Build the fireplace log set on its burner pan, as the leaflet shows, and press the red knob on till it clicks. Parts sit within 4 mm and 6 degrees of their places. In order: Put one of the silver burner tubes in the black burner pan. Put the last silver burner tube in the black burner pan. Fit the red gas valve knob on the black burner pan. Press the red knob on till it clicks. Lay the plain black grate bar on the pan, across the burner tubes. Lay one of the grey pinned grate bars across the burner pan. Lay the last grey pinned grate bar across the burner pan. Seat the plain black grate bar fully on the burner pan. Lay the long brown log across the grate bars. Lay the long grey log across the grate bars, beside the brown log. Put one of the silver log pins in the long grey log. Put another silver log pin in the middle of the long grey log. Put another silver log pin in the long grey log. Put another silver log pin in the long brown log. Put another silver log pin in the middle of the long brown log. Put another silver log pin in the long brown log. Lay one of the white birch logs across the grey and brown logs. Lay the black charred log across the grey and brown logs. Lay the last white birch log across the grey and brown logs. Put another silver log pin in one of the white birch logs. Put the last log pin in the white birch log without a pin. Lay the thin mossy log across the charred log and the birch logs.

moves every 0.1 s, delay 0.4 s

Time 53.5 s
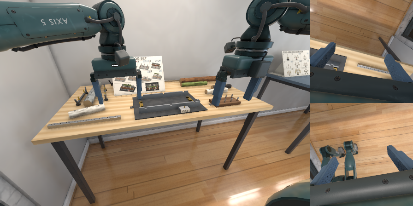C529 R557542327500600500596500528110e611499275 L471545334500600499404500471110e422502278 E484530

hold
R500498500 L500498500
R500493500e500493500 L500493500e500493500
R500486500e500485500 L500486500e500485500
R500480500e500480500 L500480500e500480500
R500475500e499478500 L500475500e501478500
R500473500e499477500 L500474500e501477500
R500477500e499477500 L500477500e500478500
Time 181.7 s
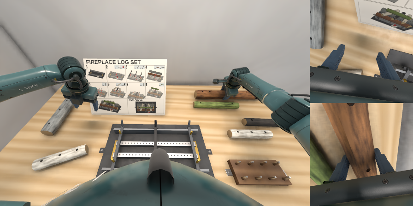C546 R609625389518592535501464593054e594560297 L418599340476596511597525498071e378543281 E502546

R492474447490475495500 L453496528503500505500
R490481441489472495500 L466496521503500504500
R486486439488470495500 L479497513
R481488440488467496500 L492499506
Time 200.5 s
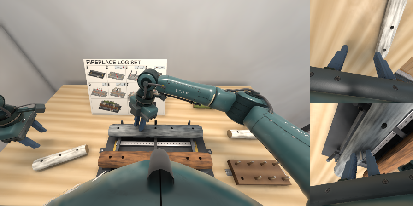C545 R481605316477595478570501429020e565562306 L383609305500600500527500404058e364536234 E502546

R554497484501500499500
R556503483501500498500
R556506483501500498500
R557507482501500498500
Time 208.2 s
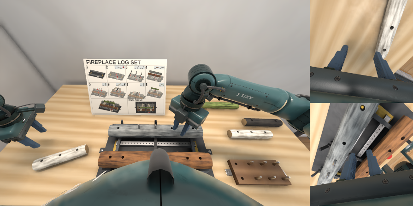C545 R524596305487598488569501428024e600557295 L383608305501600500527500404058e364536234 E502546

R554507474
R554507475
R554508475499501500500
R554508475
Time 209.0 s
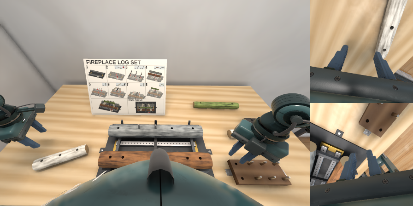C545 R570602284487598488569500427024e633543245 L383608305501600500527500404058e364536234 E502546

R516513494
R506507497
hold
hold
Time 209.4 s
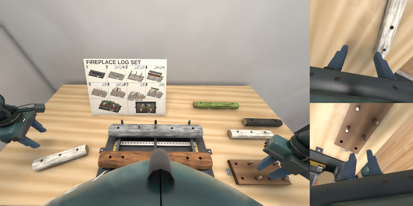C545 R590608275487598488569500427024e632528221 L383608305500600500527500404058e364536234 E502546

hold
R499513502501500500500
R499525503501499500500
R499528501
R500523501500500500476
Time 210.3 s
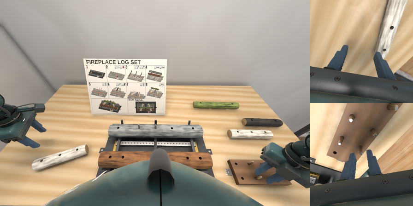C545 R593618274487599488570500428024e633530223 L383608305500600500527500404058e364536234 E502546

hold
R500497500
R500485500
R498471501
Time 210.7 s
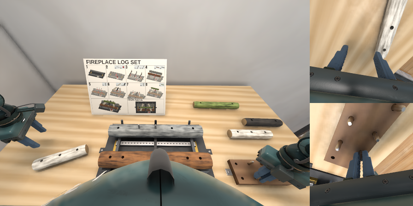C545 R593622274487598488569500428007e633531224 L383608305500600500527500404058e364536234 E502546

R490460505
R480457510
R469461517
R460469522
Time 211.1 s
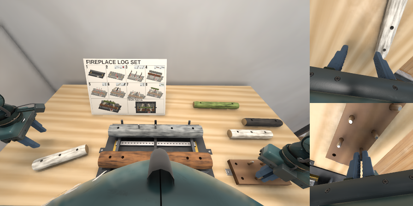C545 R593618274487599488569500428006e633530223 L383608305500600500527500404058e364536234 E502546

R453478526
R449484529e495535570
R446488530e486532576
R446490530500499500500e477525576
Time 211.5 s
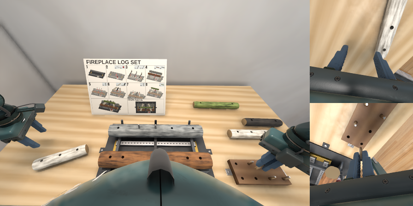C545 R583601280488599489569500428006e633531224 L383608305500600500527500404058e364536234 E502546

R446491530
R445491530
R445493530
R445494530
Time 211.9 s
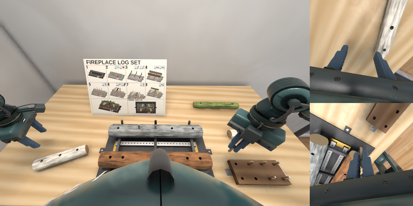C545 R561594292487598488569500428006e631545252 L383608305500600500527500404058e364536234 E502546

R446496530
R449499528
R461505522
R475510514
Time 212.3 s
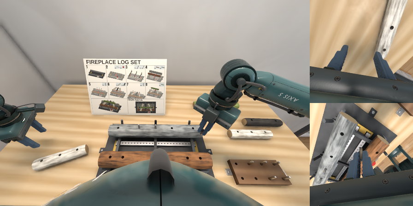C545 R537591305487598487570500428006e615552282 L383608305500600500527500404058e364536234 E502546

R488508507
hold
hold
hold
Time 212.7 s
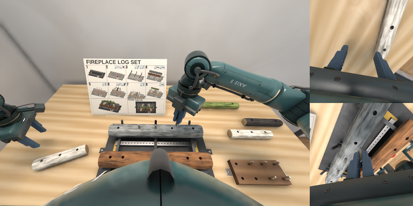C545 R518592315487598487570500428006e596554298 L383608305500600500527500404058e364536234 E502546

hold
R501510501
R501519501
R500521501
R500518501
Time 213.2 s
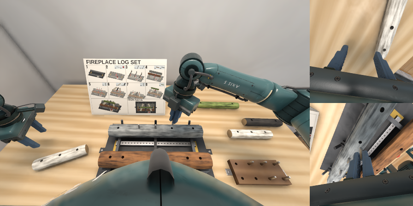C545 R516593316487598488570500428006e593555300 L383608305500600500527500404058e364536234 E502546

R500517500
R500515500
R500509500
R500503500
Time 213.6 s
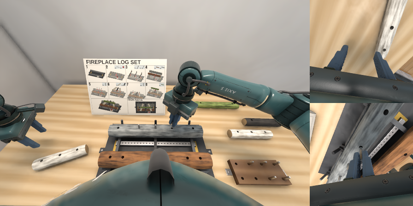C545 R516600316487598488570500428006e593557298 L383608305500600500527500404058e364536234 E502546

R500501500500501500500
hold
hold
R500501500500500500514
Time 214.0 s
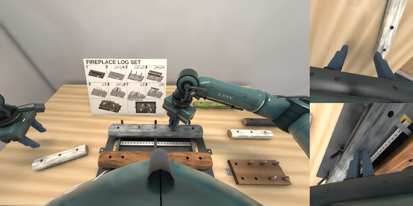C545 R516605316487598488570500428006e593560297 L383608305500600500527500404058e364536234 E502546

hold
R500500500
hold
R500497500
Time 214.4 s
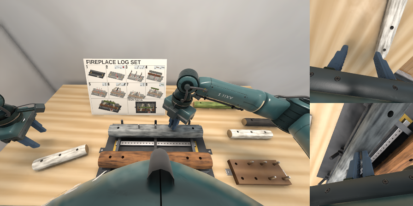C545 R516605316487598488569500428007e594560297 L383608305500600500527500404058e364536234 E502546

R501485499
R505473498500500500504
R522476491
R542487483
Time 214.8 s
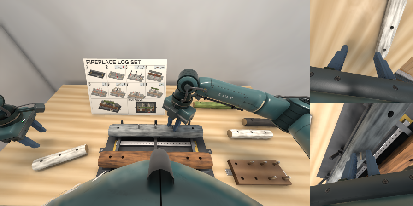C545 R517605316487598488569500428020e594560297 L383608305500600500527500404058e364536234 E502546

R553497479
R556503478
R557507477
R557509476
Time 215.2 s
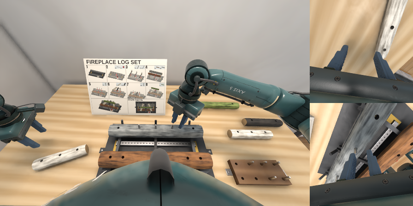C545 R523596314487598488569501428024e597556296 L383608305501600500527500404058e364536234 E502546

R558509477
R558509477
R557509477499501500500
R557510477
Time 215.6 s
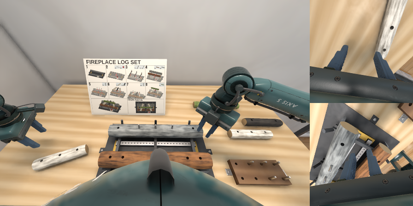C545 R547598304487598488569501428024e617554278 L383608305501600500527500404058e364536234 E502546

R557513478
R553516479
R540517484
R525516490
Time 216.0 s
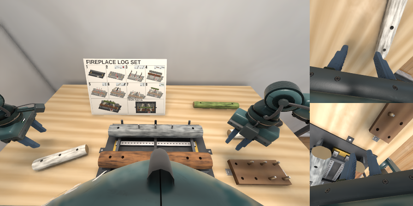C545 R572601294486598488569501427024e631546251 L383608305501600500527500404058e364536234 E502546

R512511496
hold
R501500500
hold
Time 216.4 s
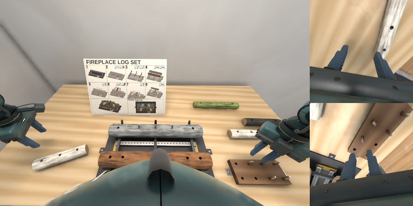C545 R592608287487598488569500427024e634535231 L383608305500600501527500404058e364536234 E502546

R500502500
R498513502501500500500
R497525503501499500500
R498528502
R500524500500499499476
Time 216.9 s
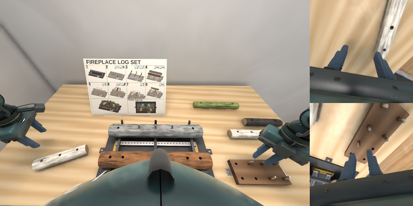C545 R594610286487598488569500427024e634534229 L383608305500600500527500404058e364536234 E502546

R500514499
hold
hold
R500500500
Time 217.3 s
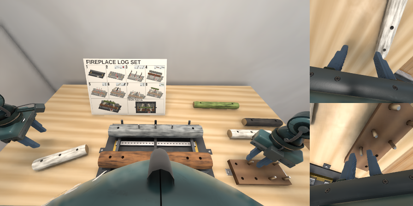C545 R593620286487598488570500428024e634536232 L383608305500600500527500404058e364536234 E502546

hold
R500498500
R500485500
R499470500
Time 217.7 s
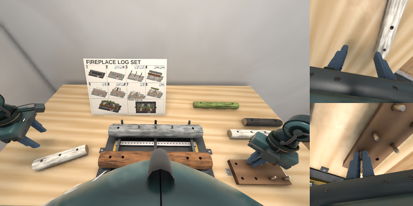C545 R593622286488599488570500428006e634538233 L383608305500600500527500404058e364536234 E502546

R495458500
R489453500500500501500
R477455500
R463461500
R452472500
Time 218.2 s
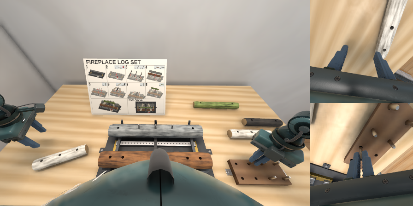C545 R593616286488599488570500428006e634536231 L383608305500600500527500404058e364536234 E502546

R445482500e497522547
R440491500e491523559
R439496501500500500500e483525567
R438499501
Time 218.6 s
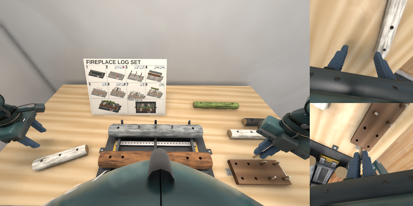C545 R583597287488599489570501428006e634535232 L383608305500600500527500404058e364536234 E502546

R438500501
R438501501
R437501500
R437500500500500500500
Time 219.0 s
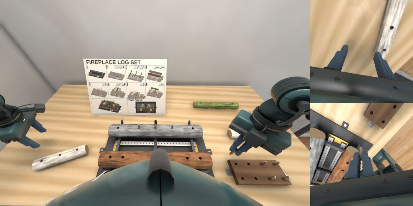C545 R559592287488599489570500428006e630545256 L383608305500600500527500404058e364536234 E502546

R437500501
R437501501
R438501500
R438500500501500501500
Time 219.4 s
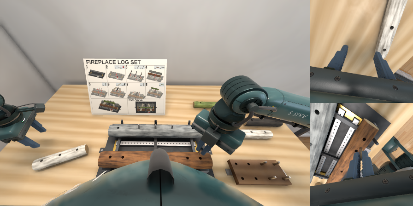C545 R532592287487598488570500428006e611555285 L383608305500600500527500404058e364536234 E502546

R438500501
R438500501
R440500501
R452501501
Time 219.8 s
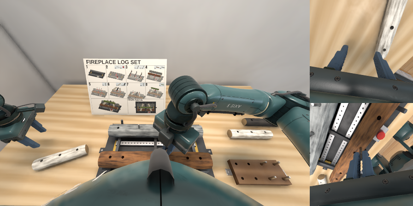C545 R505592287488599488570500428006e583558303 L383608305500600500527500404058e364536234 E502546

R467501501
R483500501
hold
hold
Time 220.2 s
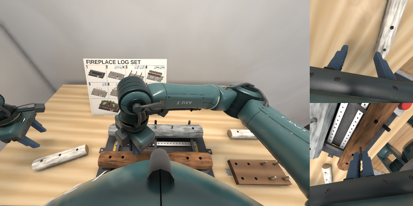C545 R479592287488599488570500428006e556557308 L383608305500600500527500404058e364536234 E502546

hold
hold
R500510499
R499519498499500501500
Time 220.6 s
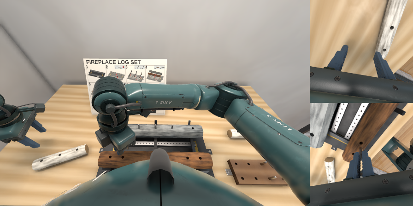C545 R470592287487599489570501428006e548556308 L383608305500600500527500404058e364536234 E502546

R499522499
R500519500
R500517500
R501515500
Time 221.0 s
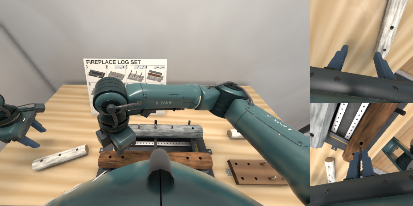C545 R470594287487598488570501428006e548556308 L383608305500600500527500404058e364536234 E502546

R501509500
hold
hold
hold
